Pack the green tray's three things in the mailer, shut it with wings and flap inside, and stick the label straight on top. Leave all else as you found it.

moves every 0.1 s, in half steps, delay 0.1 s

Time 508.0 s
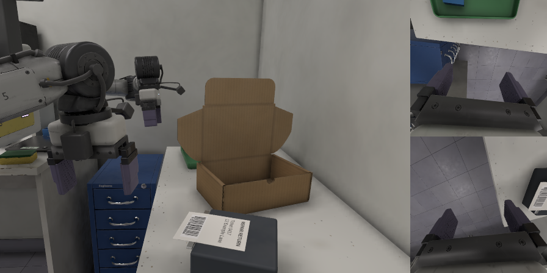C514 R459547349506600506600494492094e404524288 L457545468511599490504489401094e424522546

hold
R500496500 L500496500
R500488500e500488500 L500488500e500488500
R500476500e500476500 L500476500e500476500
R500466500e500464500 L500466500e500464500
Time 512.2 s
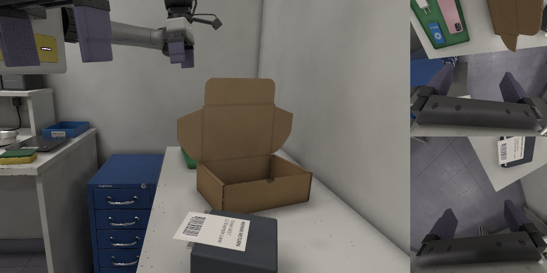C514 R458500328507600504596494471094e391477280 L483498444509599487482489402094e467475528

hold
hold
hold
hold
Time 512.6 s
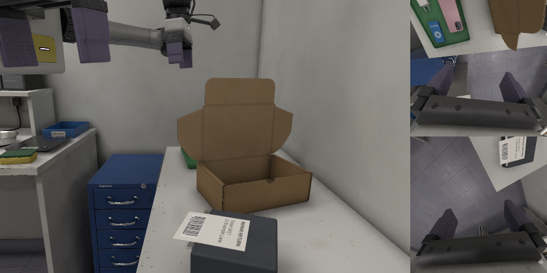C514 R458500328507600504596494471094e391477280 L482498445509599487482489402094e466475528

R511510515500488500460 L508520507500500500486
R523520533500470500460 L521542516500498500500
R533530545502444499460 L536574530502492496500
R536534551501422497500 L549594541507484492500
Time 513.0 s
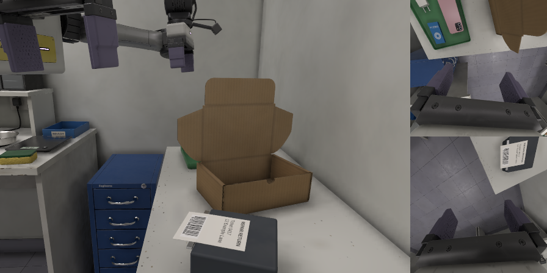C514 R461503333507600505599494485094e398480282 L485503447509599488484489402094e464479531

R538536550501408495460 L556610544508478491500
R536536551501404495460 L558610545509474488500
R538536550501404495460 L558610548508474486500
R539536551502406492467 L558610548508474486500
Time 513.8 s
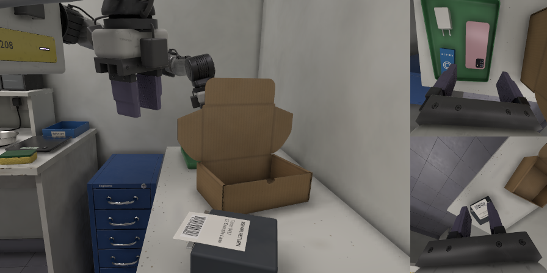C514 R477518354502599516536485592032e418491295 L508548465527596504515500401080e457497535

R540540549505406488500 L525554515501494495500
R540540549505406485500 L515532505
R537540548507404484500 L505516501
R537540548507406484500
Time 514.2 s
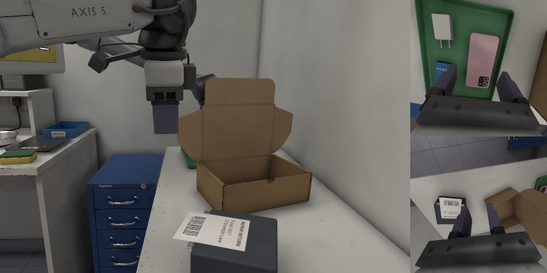C514 R486527364499598520468481593032e426496303 L513558468529596506519500402080e457500533

R537540548507406484500
R537540548507406484500
R538540545509406483500
R538540545511406482500
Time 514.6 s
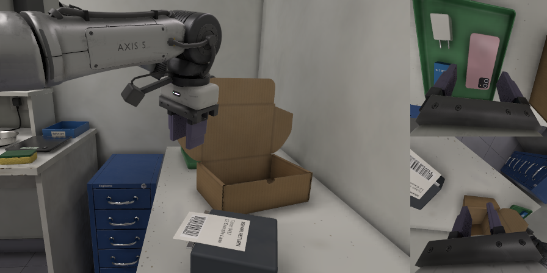C514 R493535374494597523416483551032e434499313 L513559468529596506519500402080e457500533

R535540544511408482500e533508545
R534540543511412482500e532506546
R535540540511422482500e531508549
R532538539510436485500
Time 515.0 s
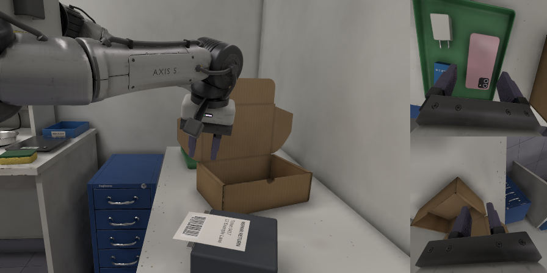C514 R501544383490596526401493488032e441501323 L513559468529596506519500402080e457500533

R522532531506458490500
R515524522503478494500 L500500500
R508512509
R504504502
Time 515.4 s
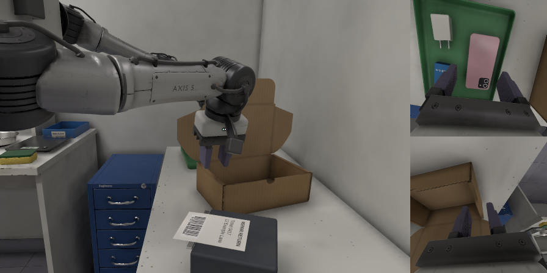C514 R505550389489596527408500462032e444503329 L513559468529596506519500402080e457500533

hold
hold
R500520507
R499540514
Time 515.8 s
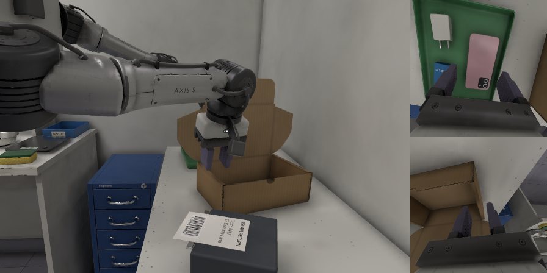C514 R506551389489596527407500462032e444504330 L513559468529596506519500402080e457500533

R495554519
R494552517
R496540514500498500500
R499526505
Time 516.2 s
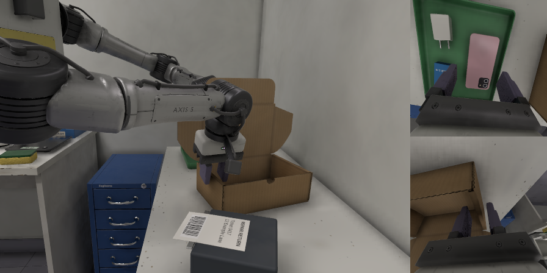C514 R505561393489596527408500462032e444509333 L513559468529596506519500402080e457500533

R499510503
hold
R500500500
R500500500500500500495
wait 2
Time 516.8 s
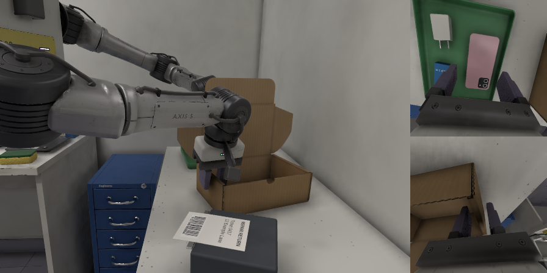C514 R505563393489596527408500461032e443509334 L513559468529596506519500402080e457500533

hold
hold
R500500500500500500495
hold
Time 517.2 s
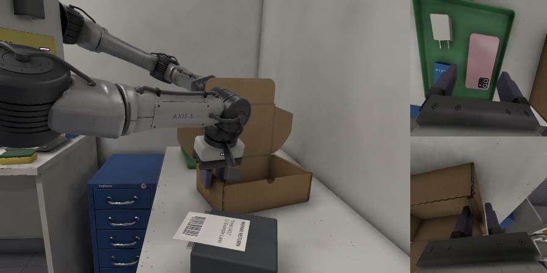C514 R505563393489596527408500461023e443509334 L513559468529596506519500402080e457500533

R500500500500500500495
hold
R500500500500500500495
hold
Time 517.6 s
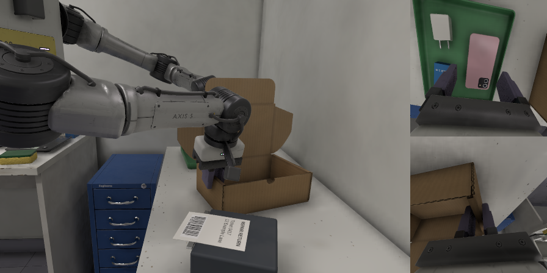C514 R505563393489596527408500461013e443509334 L513559468529596506519500402080e457500533

R502500499500500500497
hold
R500500500500502500497
hold
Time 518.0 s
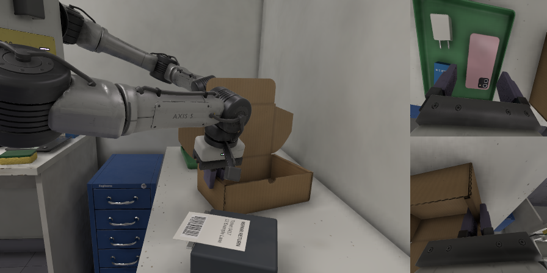C514 R505563393489596527408500461010e443509334 L513559468529596506519500402080e457500533

hold
hold
hold
R486500508500512500500
R473500518500524500500
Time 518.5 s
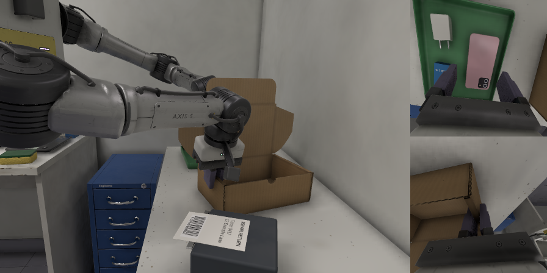C514 R504563394490596527406500465009e443510333 L513559468529596506519500402080e457500533

R461500525500534500500
R457500530500540500500
R457500534501544502500
R461500536501546502500e481516488
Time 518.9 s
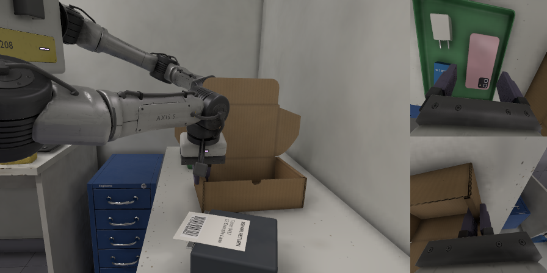C514 R495563400498596529400500492009e438514329 L513559468529596506519500402080e457500533

R462500538500550500500
R463500540500552500500
R467500542503554501500
R470500545503558501500
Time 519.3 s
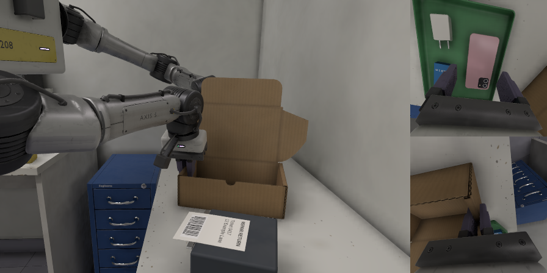C514 R488563408509596528404500529009e435518329 L513559468529596506519500402080e457500533

R476500546501564502500
R480500546501568502500
R487500542501568502500
R492500535500562500500
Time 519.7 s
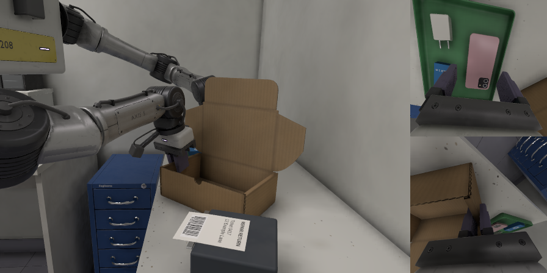C514 R484563417520596521428500570009e434525337 L513559468529596506519500402080e457500533

R499500526500552500500
R501500518500540500500
R502500511501526502500
R500500504503516501500
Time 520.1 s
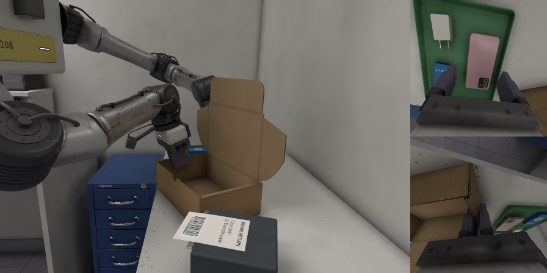C514 R484563421526596514453500588009e433529344 L513559468529596506519500402080e457500533

R501500502502508499500
R500500500
hold
hold
R500500500500500500523 L505520497500498500500
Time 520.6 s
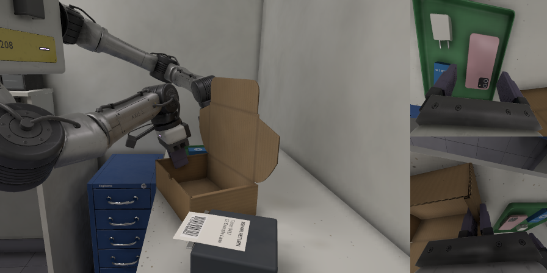C514 R484563422526596513456500590009e433529344 L513559468529596506519500402080e457500533

L510542497500494500500
L512554497
L513552499
L513540502
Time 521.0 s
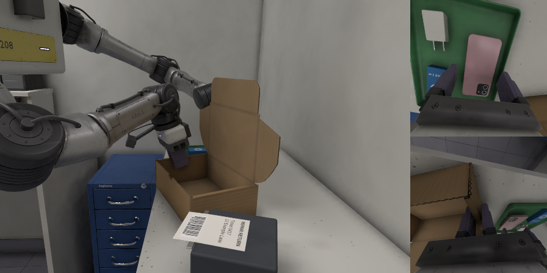C514 R484563421526596513456500590024e433529344 L515567467529596506521500402080e457505530

L507526500500500500500
L503512501
hold
hold
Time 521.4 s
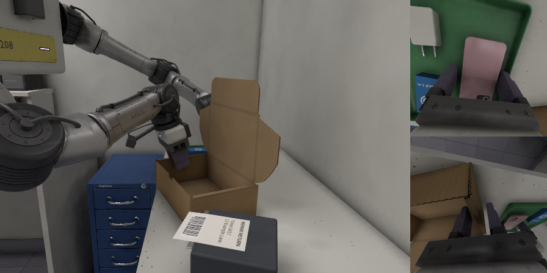C514 R484563422527596513456500590032e433529344 L516572467529596506521500402080e457506528

L500498500500500500477
hold
L500500500
hold
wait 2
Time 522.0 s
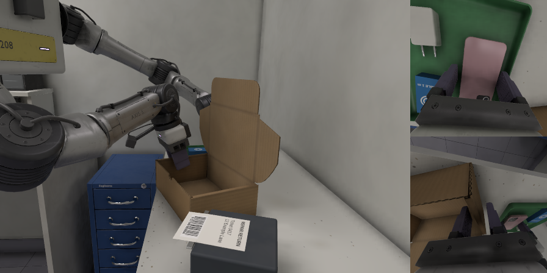C514 R484563422527596513456500590032e433529344 L516572467529596506521500402069e457506528

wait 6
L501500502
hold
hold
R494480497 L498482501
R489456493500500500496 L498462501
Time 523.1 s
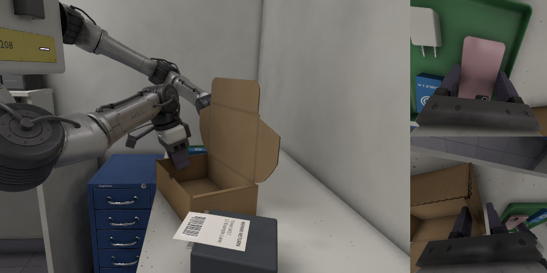C514 R484563421526596513456500590032e433529344 L516572468529596506521500402068e457506529

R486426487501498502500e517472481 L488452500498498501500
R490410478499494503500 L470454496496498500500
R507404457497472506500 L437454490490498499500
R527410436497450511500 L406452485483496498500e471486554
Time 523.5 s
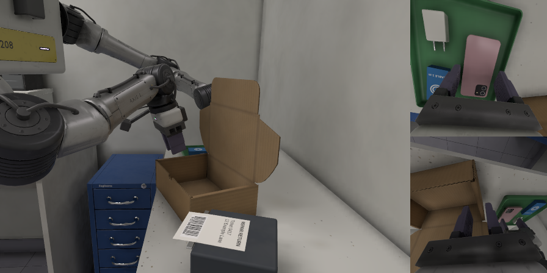C514 R481547418525596514452500588028e437521338 L512562467529596505522498403068e455502535

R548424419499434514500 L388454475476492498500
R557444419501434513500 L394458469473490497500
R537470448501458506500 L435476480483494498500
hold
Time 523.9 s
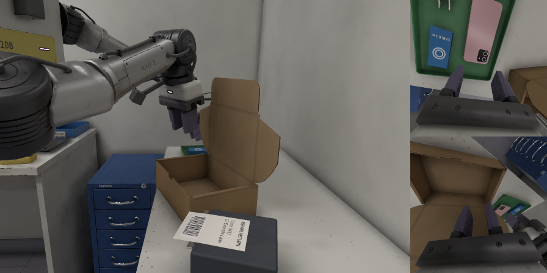C514 R491532402508597521420494560028e441509329 L491553462531595491527482405057e448502544

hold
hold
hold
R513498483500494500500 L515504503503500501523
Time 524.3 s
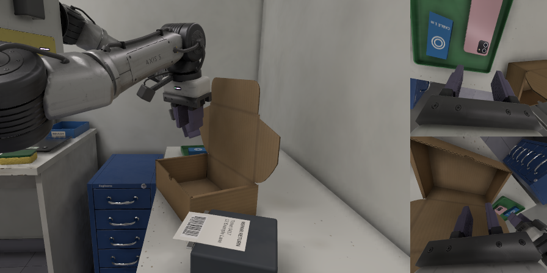C514 R491532402508597521418494557028e441509328 L490553462531595490527481406057e448502544

R529496467501484502500 L534508510507502500500
R551490440501464506500 L563512517516504500500
R565484421505446509500 L583516519522506501500
R573478407507438508500 L583516516522506501500
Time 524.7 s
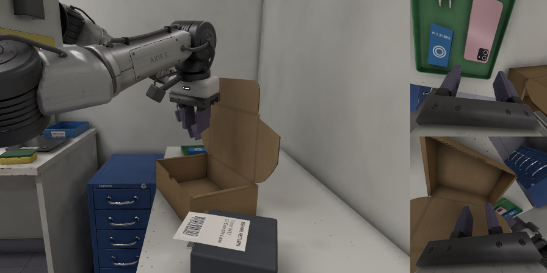C514 R498531393501597523410491542028e442504326 L499555465531595497525489404075e453501539

R575478406506436503500 L567518512518506503500
R572478410508436498500 L542516508511504503500
R572476410508438493500 L525512507505502501500
R572474410506440487500 L512506505
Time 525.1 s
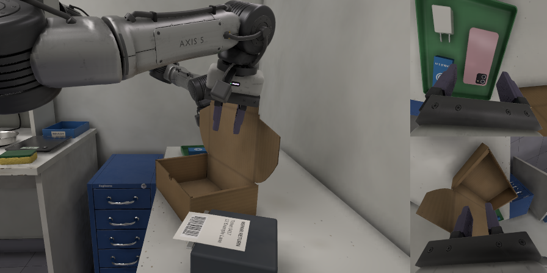C514 R514526373488596527401488497028e447494327 L511558467528596506522500402080e457501533

R570476413504442484500
R562478423503452485500
R552482438500466488500
R537490456499480494500
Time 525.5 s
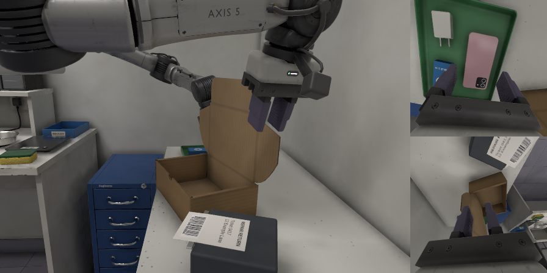C514 R527521356487596526408498461028e453483334 L512559468529596507522500402080e457501533

R523498473498490497500
R511502487
R502500496499500498500
R500500500
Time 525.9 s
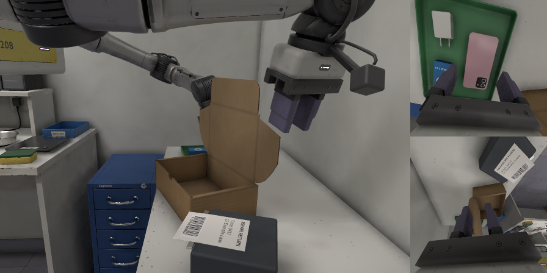C514 R531520351487596525411500455028e455480338 L512559468529596507522500402080e457501533

hold
L502504499
L504522500
L509542499500502500500
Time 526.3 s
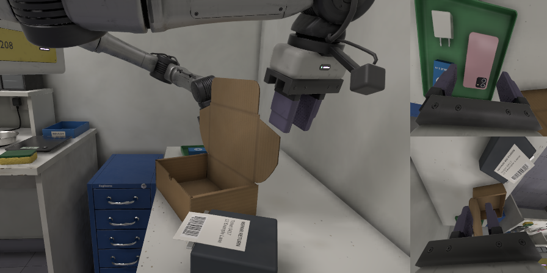C514 R531520351488596525411500455028e455480338 L513559468529596507522500402080e457501533

L512554500
L513552502
L511540503
L508524502
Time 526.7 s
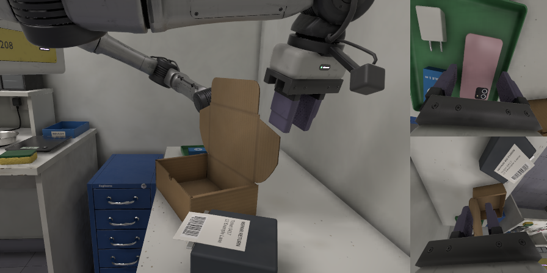C514 R531520351488596525411500455028e455480338 L515570468528596506521500402080e456506530

L504512500
hold
L500500500
L500500500500500500477
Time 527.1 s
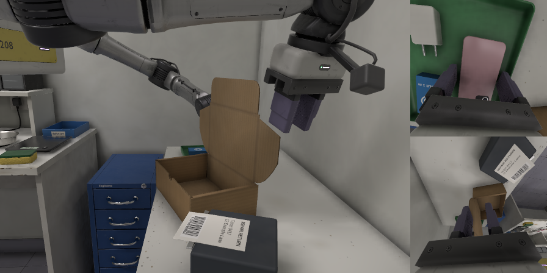C514 R531520351488596525411500455028e455480338 L516572468529596506521500402080e456506529

hold
L500500500
hold
hold
hold
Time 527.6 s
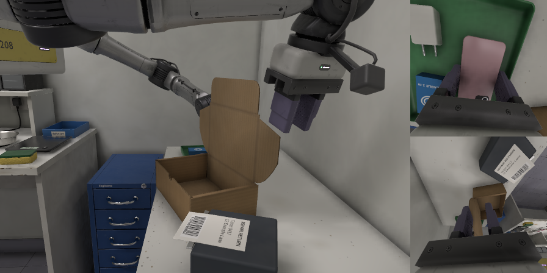C514 R531520351488596525411500455028e455480338 L516572468529596506521500402068e456506529

hold
hold
L500478500
L496454500
L483432498497500499500
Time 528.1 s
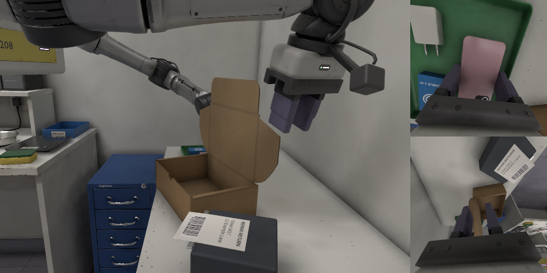C514 R531520351488596525411500455028e455480338 L515568468529596506521500402068e457504530

L460426495495500499500
L427430489490500494500
L400440479486500492500
L387450468481498490500
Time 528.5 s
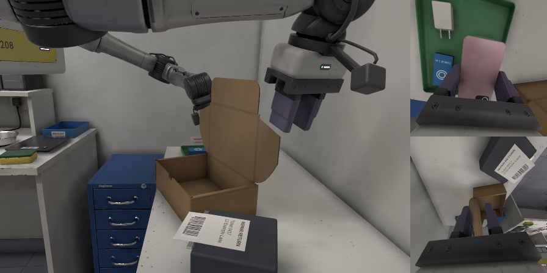C514 R531520351488596525411500455028e455480338 L502553466532595500521493402068e453500539

L385458458478498490500
L392466445479498491500
L398474432482502492500
L418482418489514493500
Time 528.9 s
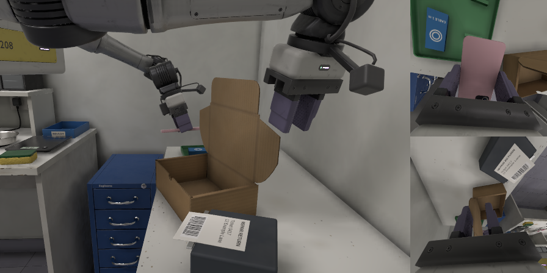C514 R531520351488596525411500455028e455480338 L479546455539591487521477405068e449504542

L440488412496530493500e531518445
L466494413505554493500e539502443
L485500418511576491500e542486448
L501504418515588489500
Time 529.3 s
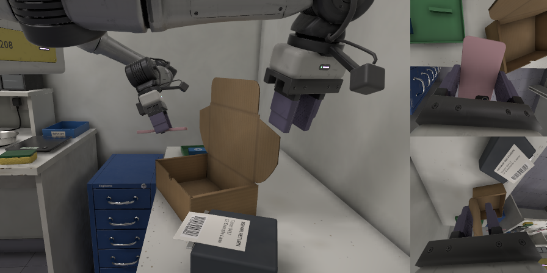C514 R531520351488596525411500455028e455480338 L470545437537589475484479403068e456505531

L513506419515590487500
L525506419515590487500
L533508421515588487500
L544510421515578489500
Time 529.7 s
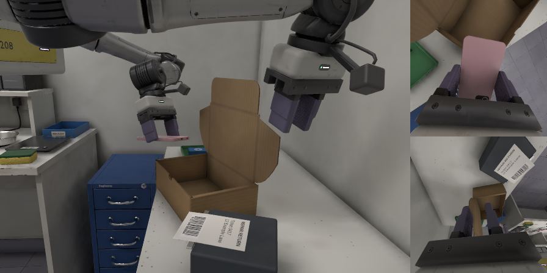C514 R531520351488596525411500455028e455480338 L474546420525590465427494431068e465498518

L554514418515562494500
L567516413516536500500
L575518415517514506500
L573516426513502506500
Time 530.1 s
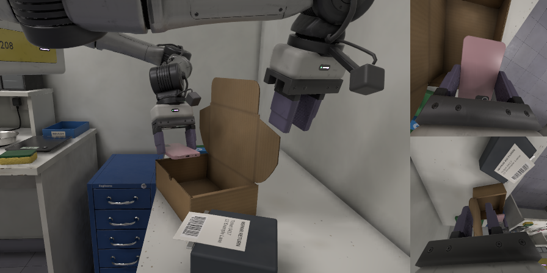C514 R531520351488596525411500455028e455480338 L487550403515594469410500456068e472493497

L564514442509498504500
L545512462505498501500
L529510479
L516506491
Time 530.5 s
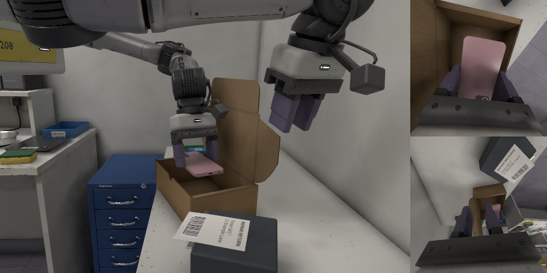C514 R531520351488596525411500455028e455480338 L497553393513595473410500456068e473493484

hold
hold
hold
L499520503501500502500
L499542503
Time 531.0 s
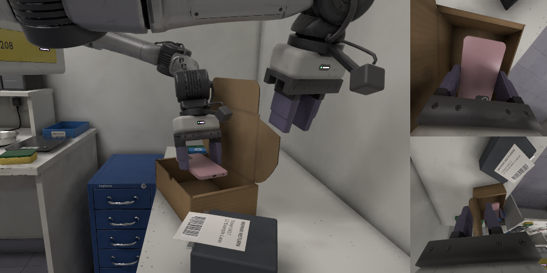C514 R531520351488596525411500455028e455480338 L498553393513595473410500456068e472494483

L499564505
L500572504
L500568504
L500554500
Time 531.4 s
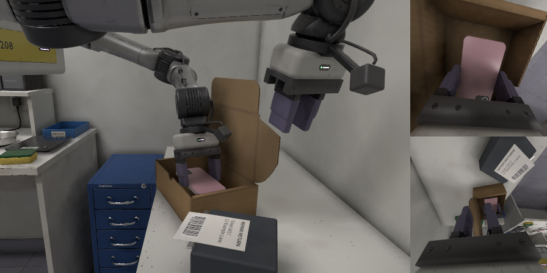C514 R531520351488596525411500455028e455480338 L498567394513596474410500456068e469502481

L500536500
L500522500500500500510
L500510500
hold
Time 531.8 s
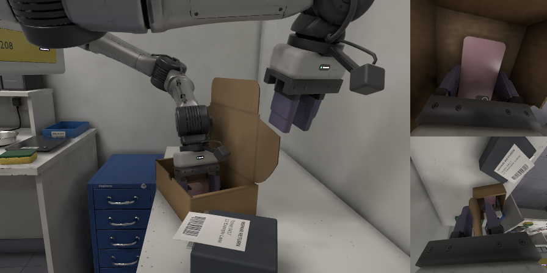C514 R531520351488596525411500455028e455480338 L498574394513596474410500456068e468504480

hold
hold
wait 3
L501482502
L502456503500500500480
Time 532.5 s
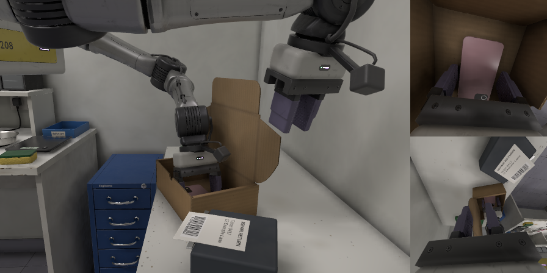C514 R531520351488596525411500455028e455480338 L498574394513596474410500456078e468504480

L500424504
L496404509
L485392525501498497500
L472390544501496497500
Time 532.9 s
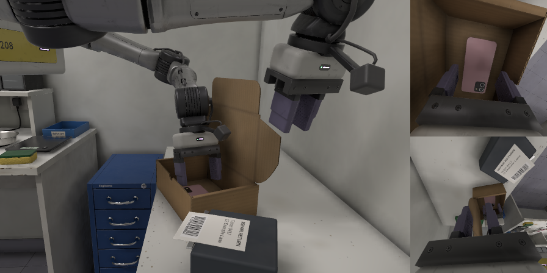C514 R531520351488596525411500455028e455480338 L497557395513596474410500455065e472495487

L463398568502486496500e512438576
L459412584502476496500e504444583
L459430600502470496500
L458444612500466496500
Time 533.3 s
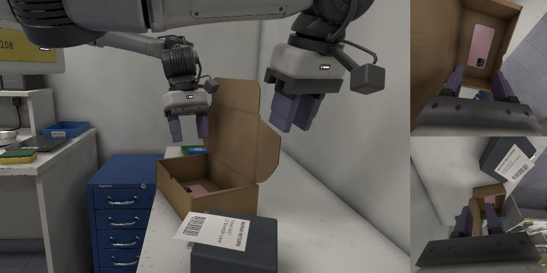C514 R531520351488596525411500455028e455480338 L490537410520595477417504445057e473483504

L464460622500462496500
L472474627499460498500
L483490630498456501500
L489504633499450503500
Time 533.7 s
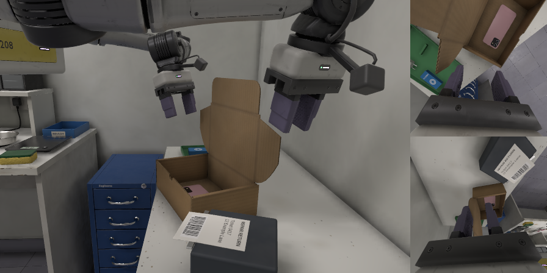C514 R531520351488596525411500455028e455480338 L483529435528594482434505425057e466480528

L498520633499446503500
L505534629498444504500
L516550623497442506500
L523562616497440506500
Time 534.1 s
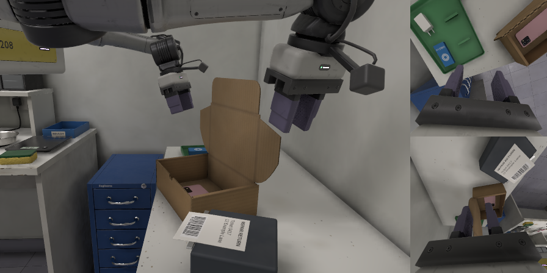C514 R531520351488596525411500455028e455480338 L483534462531595492468502405057e452482548

L531574602498442504500
L536582586499448503500
L533582562501462502500
L529572539500476500500
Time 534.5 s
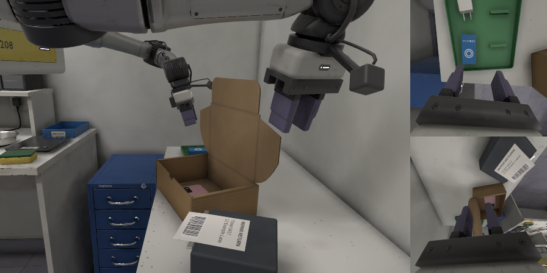C514 R531520351488596525411500455028e455480338 L490549483529596502507500400057e444488554

L520552518
L511534507
L505516501502500499500
hold
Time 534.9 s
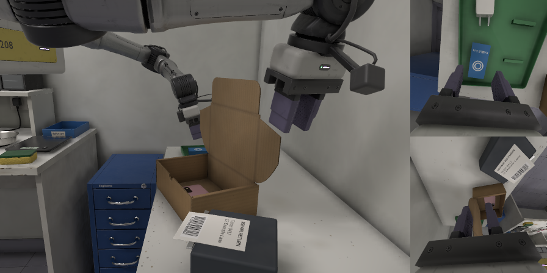C514 R531520351488596525411500455028e455480338 L494560486528596504514500401057e444491553

hold
hold
hold
L507522500e506502494
L514542501
